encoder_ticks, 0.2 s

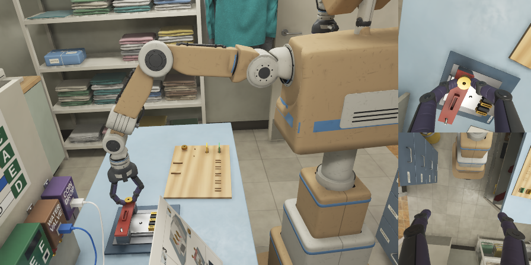R joints 133 -2 -100 84 -84 43 85, 343 -50 393, 0 0 -100, 0 100 0, 126, tips 0 -74 146, 0 74 147. L joints -2 106 -97 79 11 27 -158, -6 718 77, 0 0 -100, 32 -95 0, 19, tips 0 17 145, 0 -18 146. Torso joints 572. Base. Camera -816 527 780, 86 -6 -50, -10 -99 -5
3557,2027,915,3006,1093,2537,3013,126,0,-74,146,0,74,147,2023,3253,941,2944,2176,2355,247,19,0,17,145,0,-18,146,572,0,0,2048

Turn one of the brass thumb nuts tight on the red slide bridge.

3557,2026,915,3005,1093,2538,3013,126,0,-74,146,0,74,147,2031,3253,940,2943,2167,2358,278,22,0,20,145,0,-21,146,572,0,0,2048
